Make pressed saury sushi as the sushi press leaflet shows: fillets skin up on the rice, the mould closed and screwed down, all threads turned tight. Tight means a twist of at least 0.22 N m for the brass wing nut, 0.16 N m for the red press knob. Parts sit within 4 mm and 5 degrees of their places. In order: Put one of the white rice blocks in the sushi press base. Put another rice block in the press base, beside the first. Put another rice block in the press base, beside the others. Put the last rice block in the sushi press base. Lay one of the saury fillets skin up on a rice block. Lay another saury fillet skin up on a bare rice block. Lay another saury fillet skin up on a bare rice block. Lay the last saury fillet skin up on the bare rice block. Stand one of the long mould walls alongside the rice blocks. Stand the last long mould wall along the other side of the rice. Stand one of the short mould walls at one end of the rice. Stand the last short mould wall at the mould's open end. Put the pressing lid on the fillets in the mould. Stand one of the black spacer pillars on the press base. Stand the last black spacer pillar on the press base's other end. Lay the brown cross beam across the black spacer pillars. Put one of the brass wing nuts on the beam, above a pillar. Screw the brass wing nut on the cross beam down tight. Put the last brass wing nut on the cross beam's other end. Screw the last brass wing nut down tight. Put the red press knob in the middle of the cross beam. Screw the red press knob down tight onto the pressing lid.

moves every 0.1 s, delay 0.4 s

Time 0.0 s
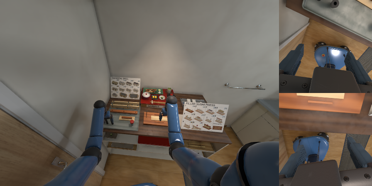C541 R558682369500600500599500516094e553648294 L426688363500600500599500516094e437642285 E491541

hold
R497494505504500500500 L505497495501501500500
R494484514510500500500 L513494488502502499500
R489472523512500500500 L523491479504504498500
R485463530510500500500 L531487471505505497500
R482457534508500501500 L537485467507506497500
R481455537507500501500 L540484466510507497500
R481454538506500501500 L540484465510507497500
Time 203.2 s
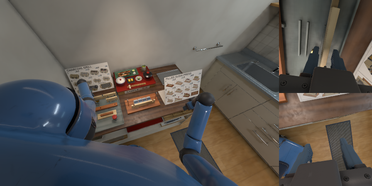C554 R593662332510595528595482527064e565649252 L376709382500600500469500595030e419628318 E524554

hold
L500487500
L501473500
L501460500
L504451500
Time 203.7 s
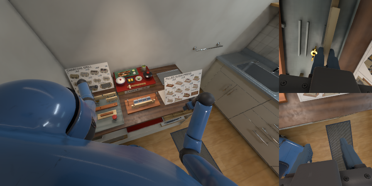C554 R593662332510595528595482527064e565649252 L376709382500600500469500595011e419628318 E524554

L517452503
L533461506
L547480508
L555496509
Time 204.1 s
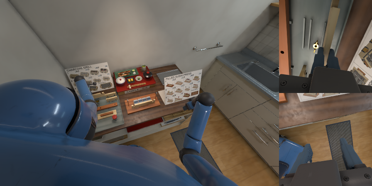C554 R593662332510595528595482527064e565649252 L377695382500600500469500595011e421631315 E524554

L558505509
L558507508
L558507506
L558507503
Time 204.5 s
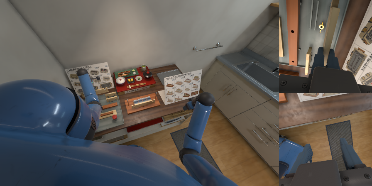C554 R593662332510595528595482527064e565649252 L393682385500600500469500595011e428635315 E524554

L558507501
L558507500
L557507498500501500500
L557507496
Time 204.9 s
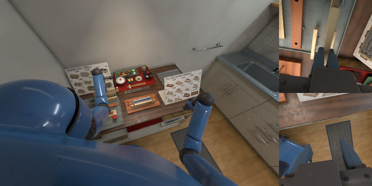C554 R593662332510595528595482527064e565649252 L419685388500600500469500595011e440639313 E524554

L558507495
L558507494
L557507494
L557507495
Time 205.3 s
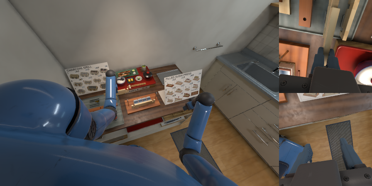C554 R593662332510595528595482527064e565649252 L444689388499600500470500595011e450643309 E524554

L557507495
L557507495
L555507495
L549506495
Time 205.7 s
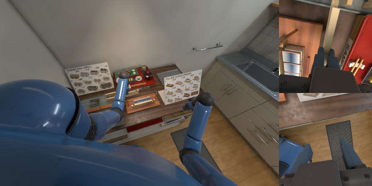C554 R593662332510595528595482527064e565649252 L470692385499600500470500595011e460644307 E524554

L535509496
L521512498
L509508499
hold
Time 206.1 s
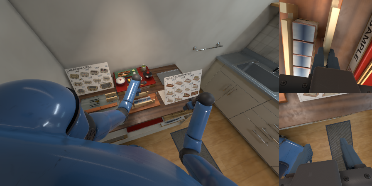C554 R593662332510595528595482527064e565649252 L495696383499600500470500595011e469643307 E524554

hold
hold
hold
L500500498501501500500
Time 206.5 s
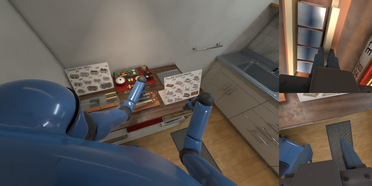C554 R593662332510595528595482527064e565649252 L503699382500600500470500595011e473641308 E524554

L499500496
L499500496
hold
L500502500
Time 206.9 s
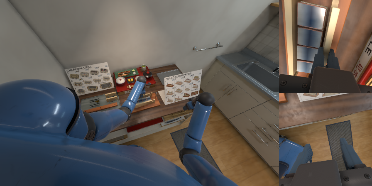C554 R593662332510595528595482527064e565649252 L503699382500600500470500595011e473642308 E524554

L500504500
L500505500
L500505500
L500504500
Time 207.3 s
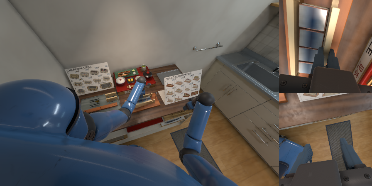C554 R593662332510595528595482527064e565649252 L503700381500600501471499596011e473643307 E524554

L500503500500500499500
hold
hold
hold
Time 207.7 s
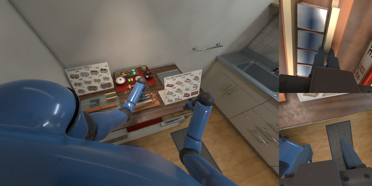C554 R593662332510595528595482527064e565649252 L503702381500600501471499596011e473642307 E524554

L500501499500500500513
hold
hold
hold
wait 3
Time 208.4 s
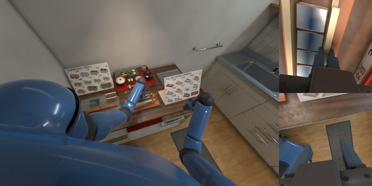C554 R593662332510595528595482527064e565649252 L503703381500600501471499596011e473642307 E524554

hold
L498487500
L494476500500500500506
L478478500
L461485500
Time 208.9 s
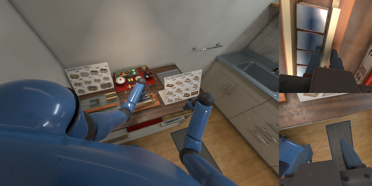C554 R593662332510595528595482527064e565649252 L503703381500600501471499596024e473643307 E524554

L449494500
L443502501
L441505501
L442505501
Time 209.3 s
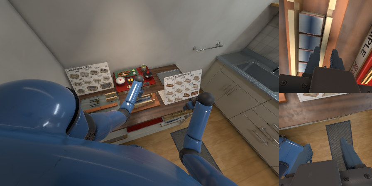C554 R593662332510595528595482527064e565649252 L496695381500600501471499596030e471643306 E524554

L443504500
L443504500
L442504501
L442505501
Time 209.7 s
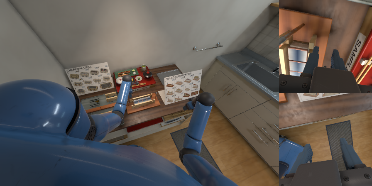C554 R593662332510595528595482527064e565649252 L472695382501600501471500596030e462646303 E524554

L445504501
L450504500
L465508500
L480511500
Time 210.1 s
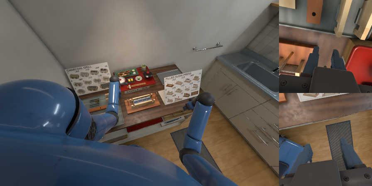C554 R593662332510595528595482527064e565649252 L446697382501600501471500596030e453647302 E524554

L491508500
hold
hold
hold
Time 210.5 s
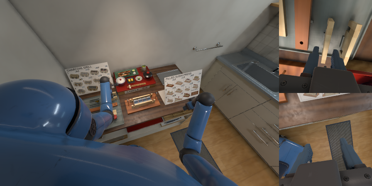C554 R594662332510595528595482527064e565649252 L427701382501600500471500596030e446645304 E524554

L501507500500499500500
L501514500
L500514499
L500512499500499501500
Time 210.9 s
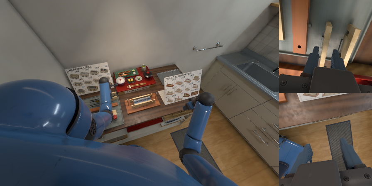C554 R593662332510595528595482527064e565649252 L425702382500600501471500596030e445645304 E524554

L501507499
L501502500500500500500
hold
L499499500500500500470
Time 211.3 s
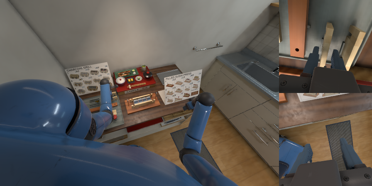C554 R593662332510595528595482527064e565649252 L426707382500600500470500595030e445645304 E524554

hold
hold
hold
hold
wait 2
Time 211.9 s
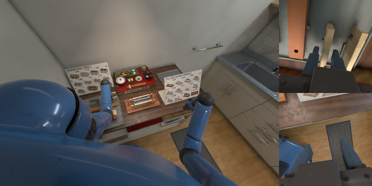C554 R593662332510595528595482527064e565649252 L426709382500600500469500595030e445645304 E524554

hold
L500487500
L500473500
L501459500
L505451499500502500500
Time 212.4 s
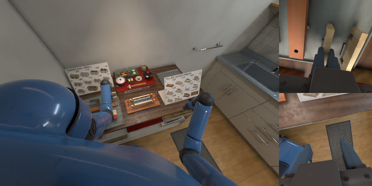C554 R593662332510595528595482527064e565649252 L426709382500600500469500595010e445645304 E524554

L518451499499508500500
L533459499499515500500
L547476500500521500500
L557492500501524500500
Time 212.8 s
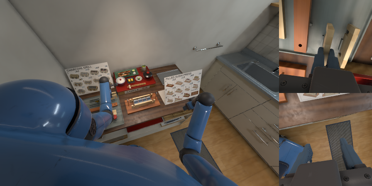C554 R593662332510595528595482527064e565649252 L426698382500600501469499595010e445645304 E524554

L560500499501525500500
L560501499500526500500
L559502498499526499500
L559502498498526499500
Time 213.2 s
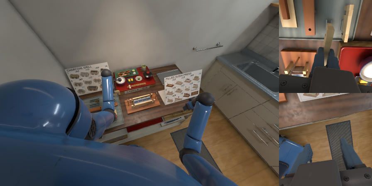C554 R593662332510595528595482527064e565649252 L439681382499600501490499599010e450645305 E524554

L559502499499526500500
L559502500500526500500
L559502499500525499500
L559501499500525499500
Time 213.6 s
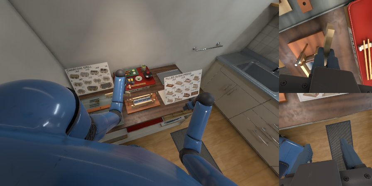C554 R593662332510595528595482527064e565649252 L466681381499600501529499596010e459646304 E524554

L559501499500526499500
L559501499500526499500
L557501499500524500500
L552502499501522500500
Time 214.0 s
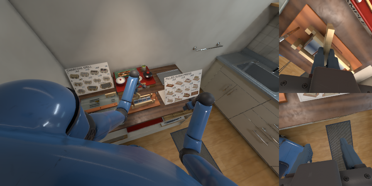C554 R593662332510595528595482527064e565649252 L492682381499600500564500577010e469643307 E524554

L537507499501517499500
L521510499500510499500
L509507500
hold
